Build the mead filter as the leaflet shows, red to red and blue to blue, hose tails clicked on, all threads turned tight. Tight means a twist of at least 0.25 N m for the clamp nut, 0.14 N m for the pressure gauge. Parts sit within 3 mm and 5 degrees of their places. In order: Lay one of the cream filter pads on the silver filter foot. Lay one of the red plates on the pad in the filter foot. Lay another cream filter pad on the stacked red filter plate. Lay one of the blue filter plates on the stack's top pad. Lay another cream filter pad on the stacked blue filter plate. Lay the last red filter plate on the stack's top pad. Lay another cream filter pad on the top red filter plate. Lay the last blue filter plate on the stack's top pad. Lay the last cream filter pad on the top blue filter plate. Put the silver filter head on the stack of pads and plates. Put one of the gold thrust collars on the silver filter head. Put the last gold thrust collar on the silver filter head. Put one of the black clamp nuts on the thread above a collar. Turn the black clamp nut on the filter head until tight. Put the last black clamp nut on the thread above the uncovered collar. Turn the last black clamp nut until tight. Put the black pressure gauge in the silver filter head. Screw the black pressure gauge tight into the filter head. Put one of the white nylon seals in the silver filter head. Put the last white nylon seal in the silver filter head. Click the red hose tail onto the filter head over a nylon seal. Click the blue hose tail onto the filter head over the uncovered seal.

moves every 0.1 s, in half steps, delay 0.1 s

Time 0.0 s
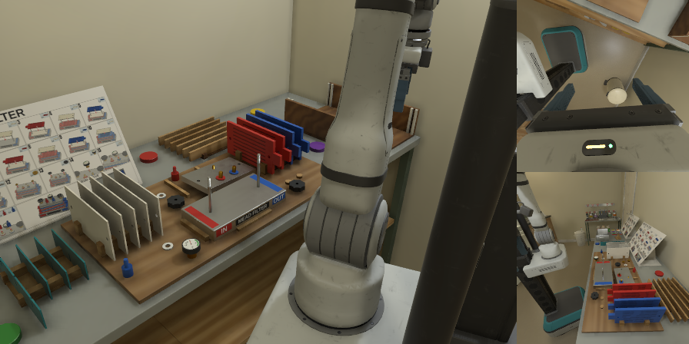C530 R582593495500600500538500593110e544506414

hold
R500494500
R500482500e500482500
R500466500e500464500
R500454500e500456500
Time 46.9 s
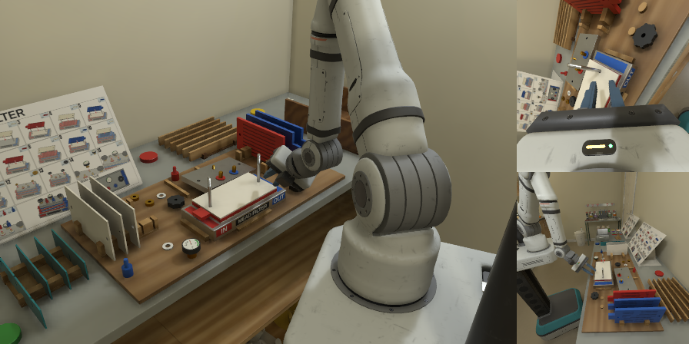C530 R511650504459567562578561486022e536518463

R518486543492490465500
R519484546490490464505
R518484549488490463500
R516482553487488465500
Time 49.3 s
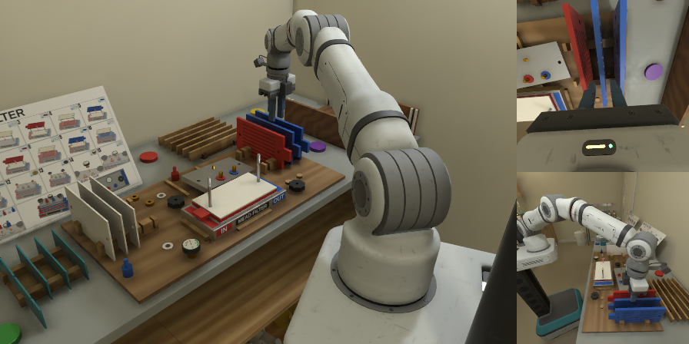C530 R516639572499600499572501570027e533556483

hold
hold
hold
R500502500
R498508499
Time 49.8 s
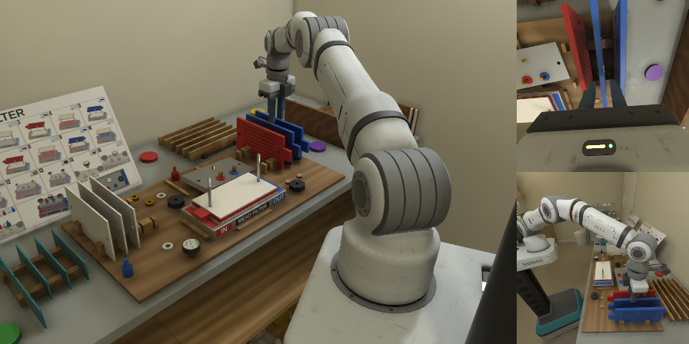C530 R516639572499600500572501569027e533557484

R498522499500498500500
R498534499503498499496
R498538499
R498536499500500500500
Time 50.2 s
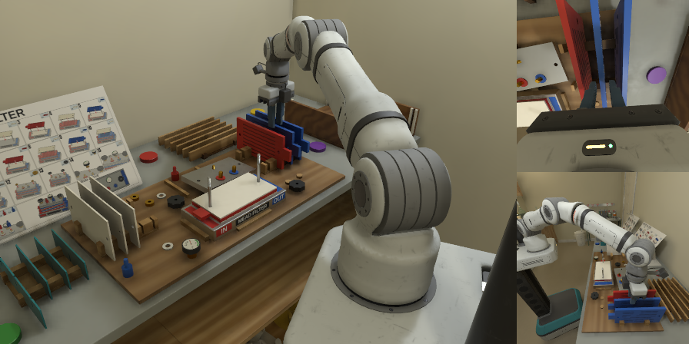C530 R515645572500600500571500570023e533558484

R500526500
R502514501
hold
hold
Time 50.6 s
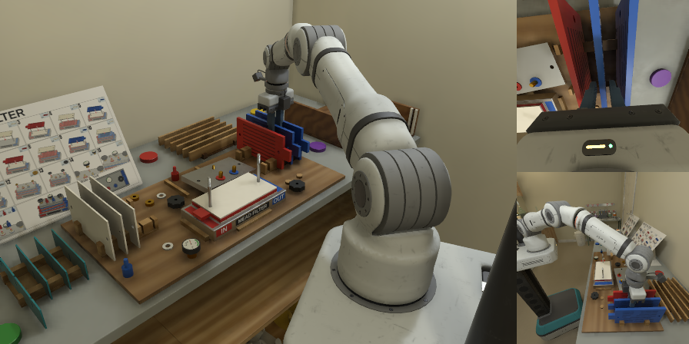C530 R515650572500600500571500570023e532561485

R500500500500500500477
hold
hold
hold
hold
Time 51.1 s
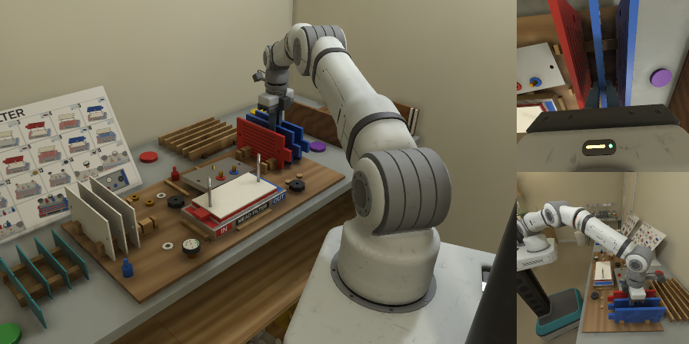C530 R515650572500600500571500570010e533561485

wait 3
R500494500
R500484500
R500458500
R500434500
